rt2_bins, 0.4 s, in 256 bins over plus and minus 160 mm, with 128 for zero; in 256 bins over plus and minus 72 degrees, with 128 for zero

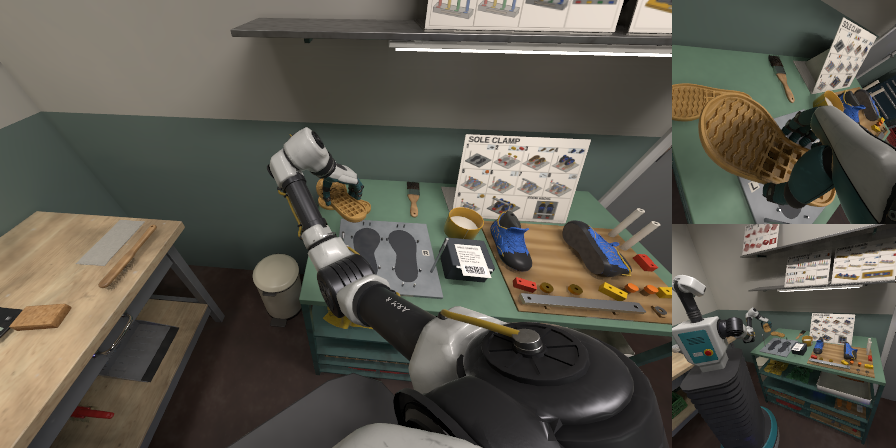R 560 -343 198, 1 1 -100, 4 -100 -1, 66, tips 15 9 125, 21 92 126, 4 88 125, -13 90 122, -27 86 109. Base. Head -30 45. Camera 68 -45 670, 61 -35 -71, -50 -87 0

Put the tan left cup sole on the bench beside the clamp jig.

0 128 130 128 128 128 128 121 128 128 128 128 128 128 128 128 128 128 128 128 128 128 128 161 188 136 128 128
